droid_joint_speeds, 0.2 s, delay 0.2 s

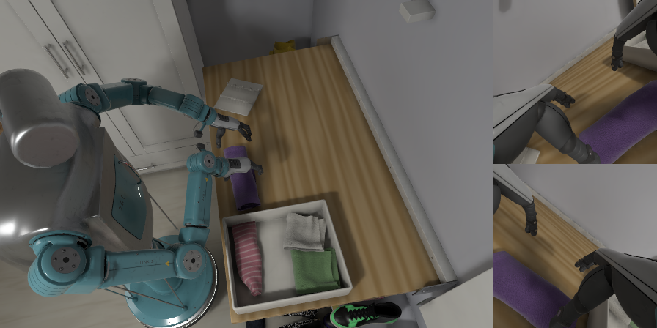R joints 50 -1 -68 91 7 -86 72, 472 97 914, 3 15 -99, 100 3 4, 96, tips 15 -12 123, 22 106 124, 4 106 125. L joints 24 50 -32 121 29 -70 51, 465 246 914, 4 -13 -99, -100 -3 -3, 96, tips 15 12 123, 22 -106 124, 4 -106 125. Torso joints 350. Base. Camera 478 -517 1915, 1 55 -84, 98 -18 -11

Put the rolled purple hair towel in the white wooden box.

[-0.10, 0.05, -0.05, -0.08, -0.08, 0.16, 0.03, 0.00, 0.000, 0.000, 0.000, 0.000, 0.000, 0.000, 0.000, 0.000, 0.000, -0.10, -0.08, -0.06, -0.11, -0.16, 0.14, 0.00, 0.00, 0.000, 0.000, 0.000, 0.000, 0.000, 0.000, 0.000, 0.000, 0.000, 0.000, 0.000, 0.000, 0.00]
